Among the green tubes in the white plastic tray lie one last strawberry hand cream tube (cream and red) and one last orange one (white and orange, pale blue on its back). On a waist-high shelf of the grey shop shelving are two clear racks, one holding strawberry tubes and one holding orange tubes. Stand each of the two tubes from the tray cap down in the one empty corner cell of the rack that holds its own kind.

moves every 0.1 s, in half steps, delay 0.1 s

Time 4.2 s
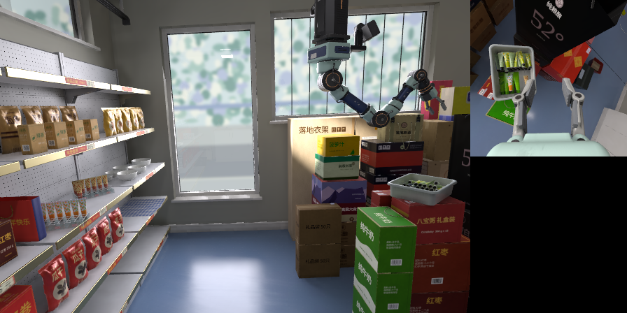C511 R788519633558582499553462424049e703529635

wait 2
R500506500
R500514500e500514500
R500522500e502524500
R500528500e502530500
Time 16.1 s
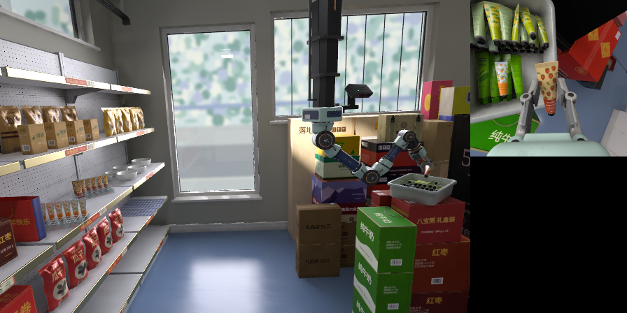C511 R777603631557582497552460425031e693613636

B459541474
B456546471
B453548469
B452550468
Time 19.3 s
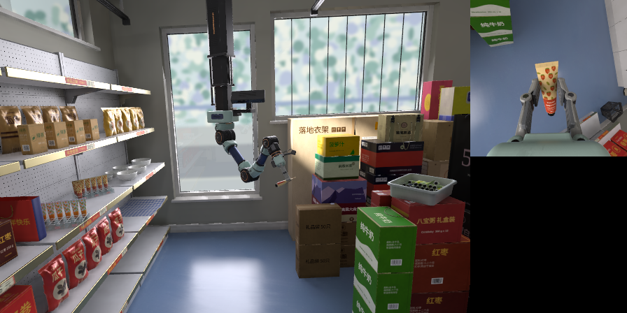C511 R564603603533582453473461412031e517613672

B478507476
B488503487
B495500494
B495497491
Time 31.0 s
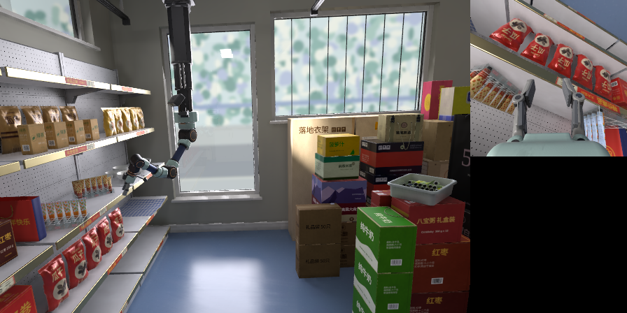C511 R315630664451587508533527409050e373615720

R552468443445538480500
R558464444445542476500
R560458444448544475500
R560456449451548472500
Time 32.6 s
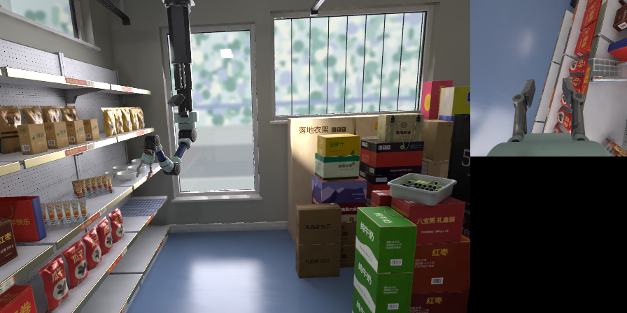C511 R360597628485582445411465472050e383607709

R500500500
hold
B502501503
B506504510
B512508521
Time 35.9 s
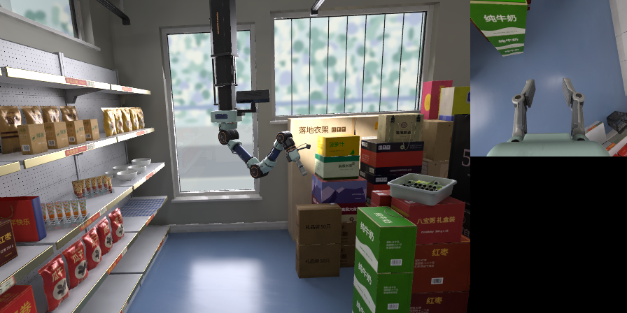C511 R604598613541582461483465408050e548607671

B567492578
B566492577
B563492573
B558493568
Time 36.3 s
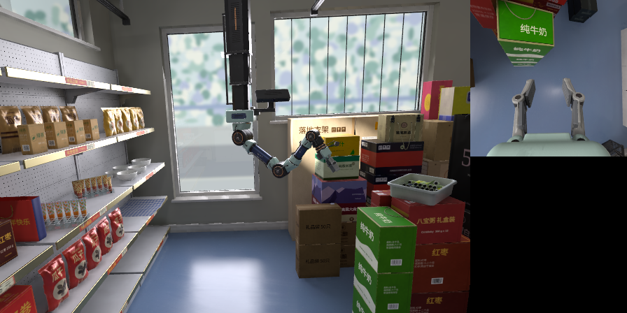C511 R646597626548582470501465406050e575607671

B551494559
B543494550
B533495539
B524496529
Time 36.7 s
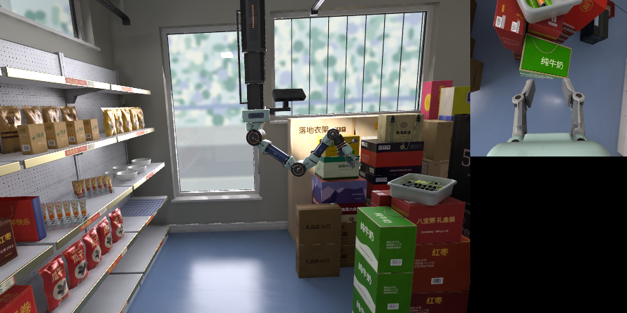C511 R681597645553582479518465408050e603607676

B513498515
B505498506
B506494504
B514487509
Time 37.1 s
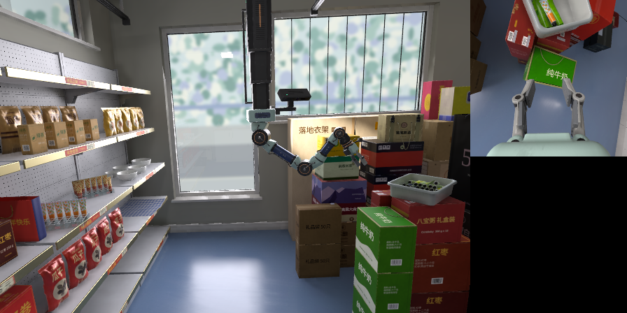C511 R691597652554582483524465409050e611607678

B524480515
B532475520
B539470524
B545465528
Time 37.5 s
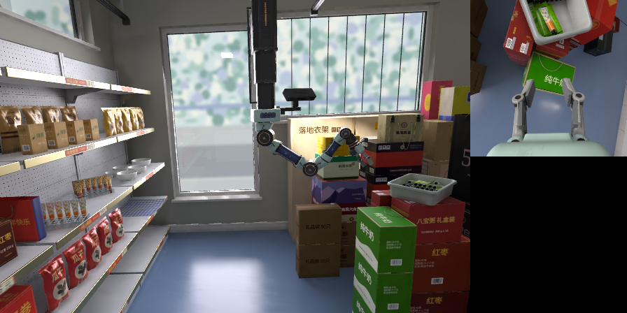C511 R705598650555582485528465411050e626607672

B550461531
B552460532
B553460533
B555458535
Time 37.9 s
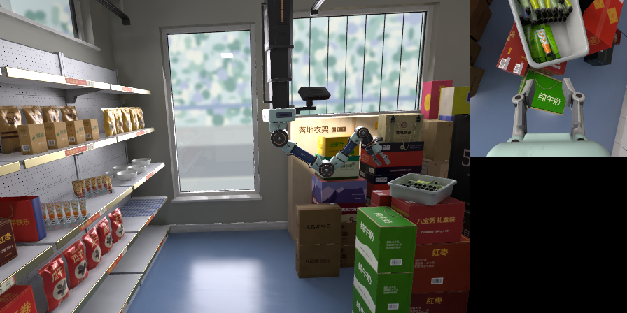C511 R727597650556582490535465413050e645607666

B552460533
B549462531
B545465528
B539469524
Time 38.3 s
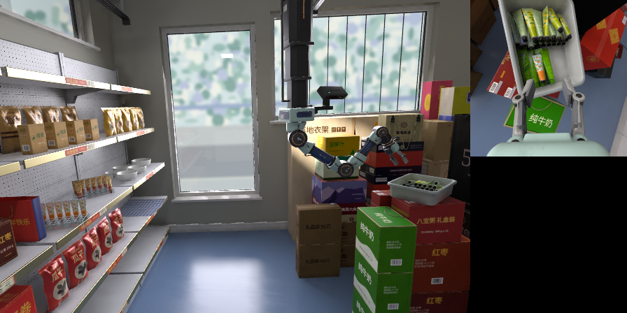C511 R755597652557582495544465417050e671607660

B533474521
B526480517
B517486511
B508493505
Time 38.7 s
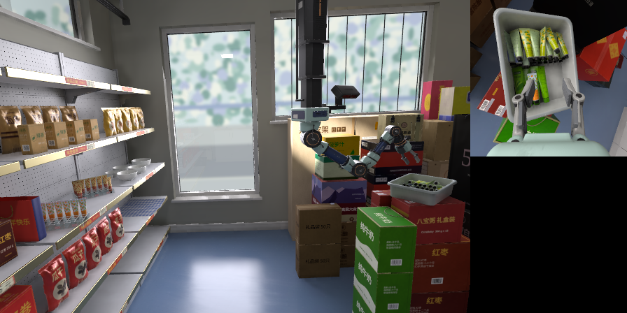C511 R773597655557582499549465420050e689607657

hold
hold
hold
hold
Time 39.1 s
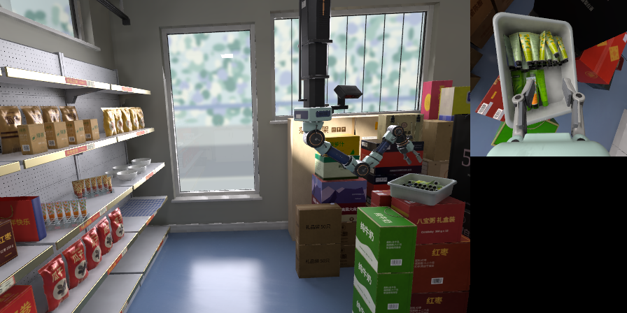C511 R776598656557582500550465421050e691607657

hold
R506520500499500510494
R513544498499502523500
R515562497497502534500
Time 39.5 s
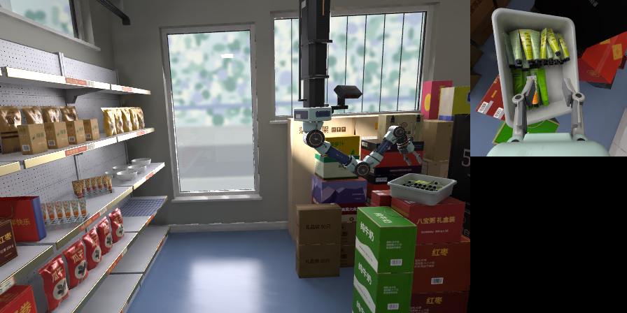C511 R777602655550586499552469420044e693605657

R511576496496502541500
R501582496495502546500
R488580495496502549500
R477572496495502546500
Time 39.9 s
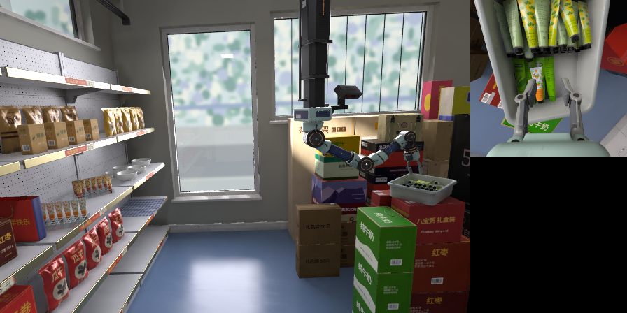C511 R777619655519598496559485420044e698596658

R471562497495500543500
R470548498496500536500
R476530498498500524500
R486514498498500512500
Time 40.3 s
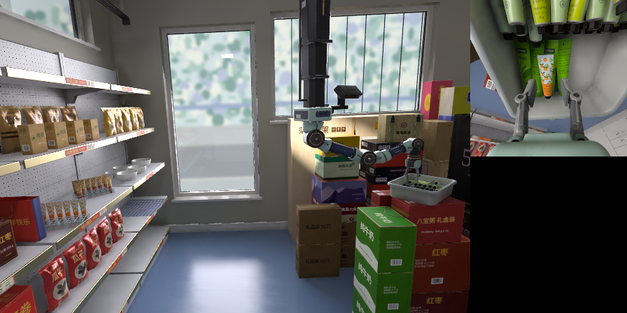C511 R772629654494600493560498420044e701590658

R496506499499500504500
hold
hold
hold
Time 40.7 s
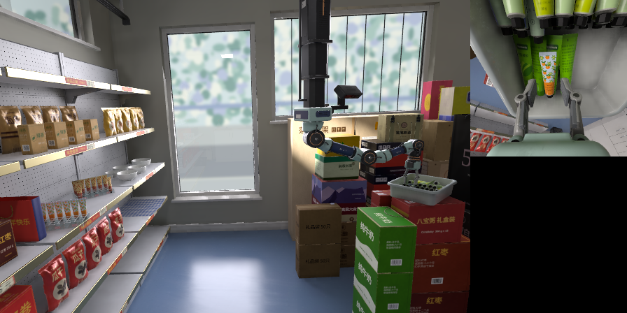C511 R771630654491599492561499420044e702588659

R500520500499500502500
R503538500
R502542501499500502500
R502534501
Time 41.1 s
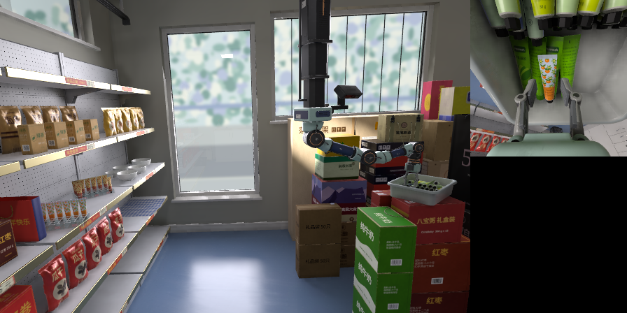C511 R771636654490599492561500420044e702588659

R502528501
R500522500
R500516500
R500512500
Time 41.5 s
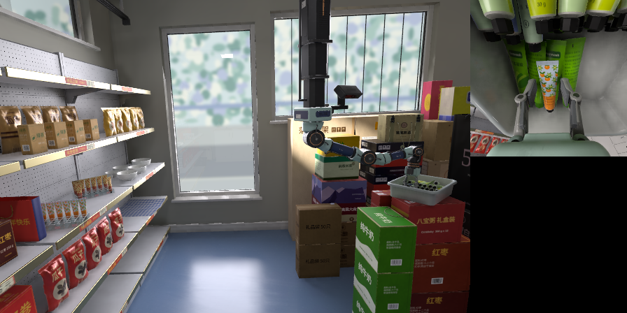C511 R771642654490599491561499420044e701589659

hold
hold
R500500500500500500460
R500500500500500500460
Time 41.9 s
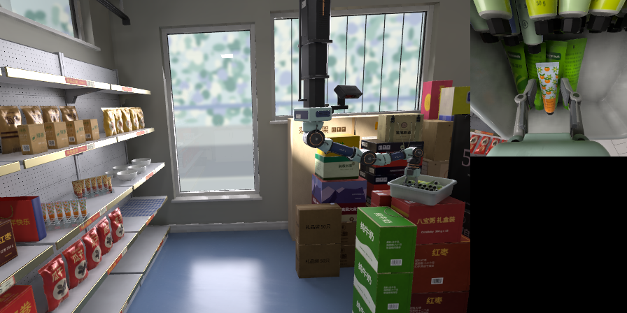C511 R772642654490599491561499420044e701589659

R500500500500500500460
R500500500500500500464
hold
hold
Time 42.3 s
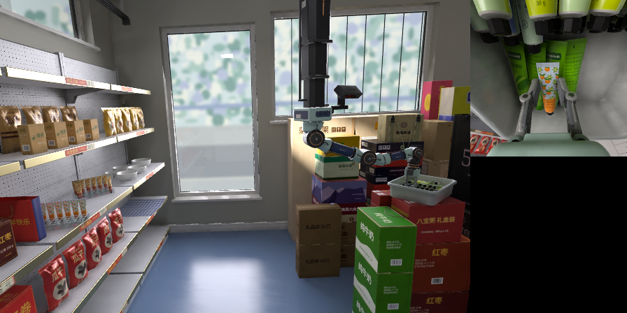C511 R772643654490599491561499420032e701589659

hold
hold
R500482500500500497500
R503462500499500492500
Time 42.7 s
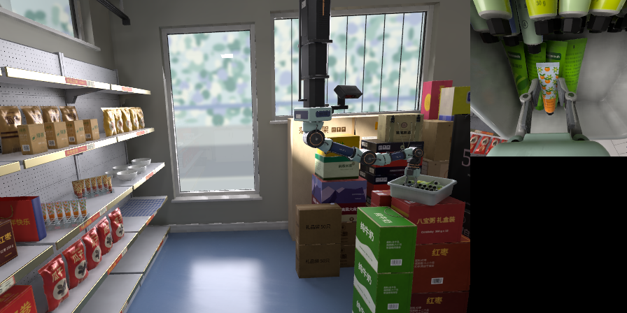C511 R771642654490599491561499420032e701589659

R503448500500500482500
R503438500500500469500
R503428500500500460500
R507420501501500456500
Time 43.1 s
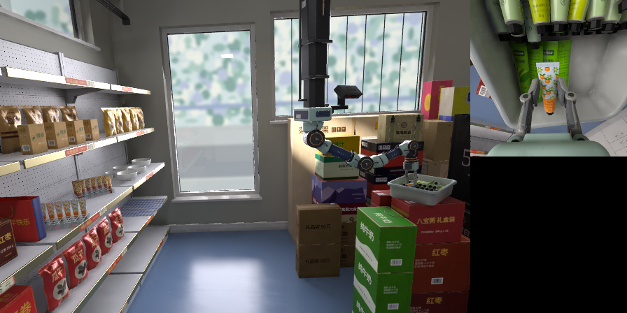C511 R772630654508599491559488420032e697598659

R510410503501498456500
R510406506502496460500
R514406514507494461500
R514410520508494462500
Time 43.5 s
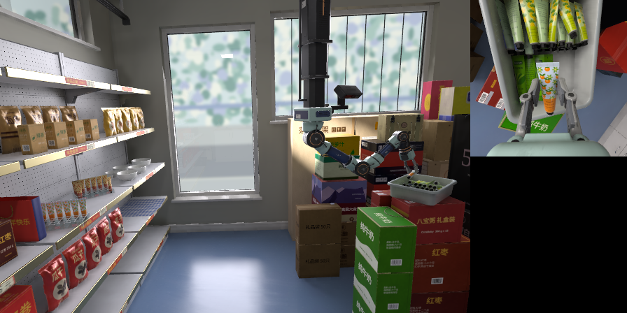C511 R774611655539592494555472421032e692605659

R507428519507494470500
R503450515505494478500
R501474508503496487500
R500492503
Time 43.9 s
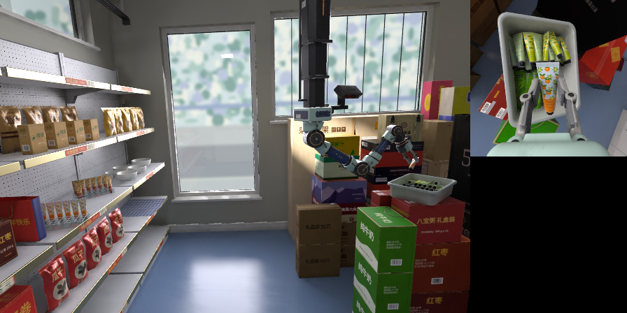C511 R775597659557582500551464422032e692606659

hold
hold
B497501499
B488502495
B476505489
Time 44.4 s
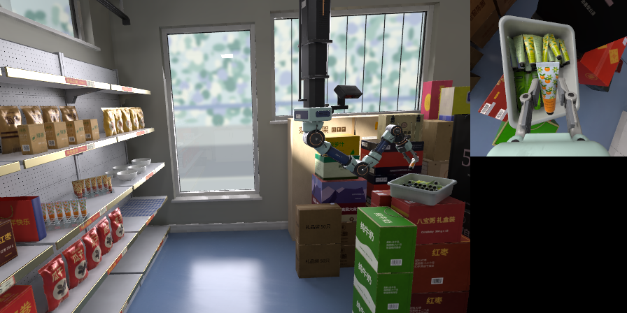C511 R775596659557582500551464422032e690606658

B464507484
B454509480
B446511477
B441513474
